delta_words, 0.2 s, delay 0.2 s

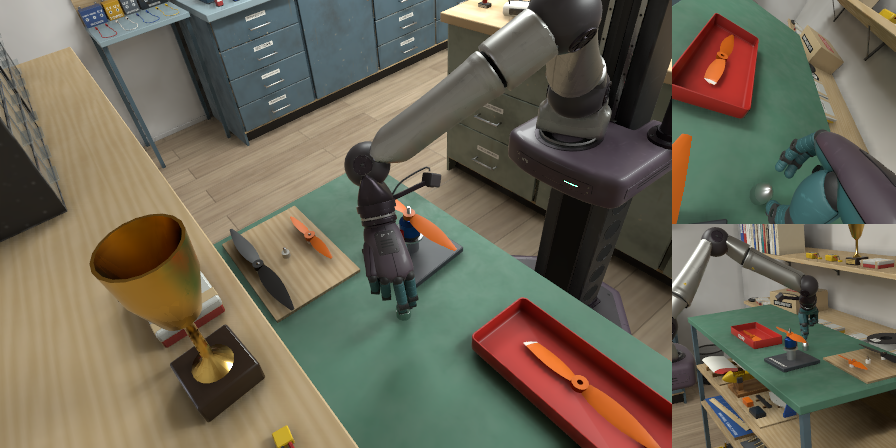R 16 647 517, 0 100 0, 15 0 -99, 33, tips 15 23 124, 23 71 125, 7 71 125, -10 40 66, -21 39 59. Camera 711, -10 67 74, 99 15 0

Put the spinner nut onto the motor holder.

R down 43 away 1 cw 5 close 8t500505500i500495500m500495500r500500500l499500500
